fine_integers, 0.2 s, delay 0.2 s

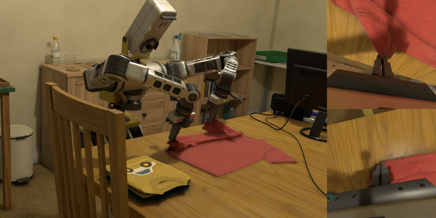R 388 -76 800, -35 -1 -94, -2 100 0, 3. L 359 196 827, -26 -5 -97, 15 -99 1, 5. Base. Camera 1417 -1162 1302, -69 68 -25, 69 72 8
38775,-7638,79970,320,-27813,19,305,35934,19596,82703,30789,2383,-4081,486,0,0,0

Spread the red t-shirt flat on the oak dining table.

35803,-7781,79371,347,-29519,26,53,31319,18952,81423,30196,5687,-3399,683,-6,0,0
